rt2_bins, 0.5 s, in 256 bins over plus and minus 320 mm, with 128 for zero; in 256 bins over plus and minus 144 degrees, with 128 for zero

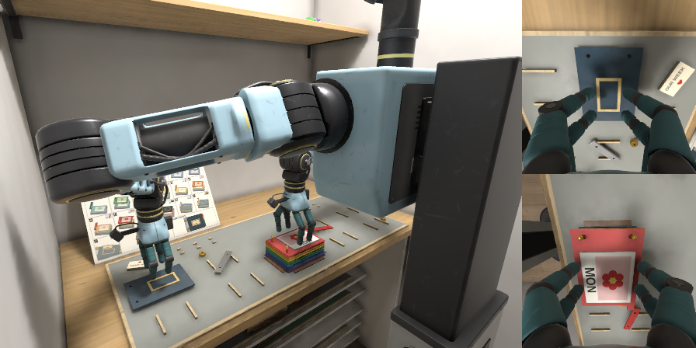R 308 7 91, 0 0 -100, 100 0 0, 75, tips 18 -46 131, 19 45 131, -19 45 131, -19 -46 131. L 405 379 74, 0 0 -100, 100 0 0, 36, tips 18 26 131, 19 -26 131, -19 -26 131, -19 26 131. Base. Camera -256 520 501, 78 -55 -29, -58 -81 -1

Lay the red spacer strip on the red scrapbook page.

0 143 84 128 128 128 121 85 128 128 128 128 128 128 128 128 128 128 128 128 128 128 128 128 128 128 172 128 128 128 128 128 128 128 128 128 128 128 128 128 128 128
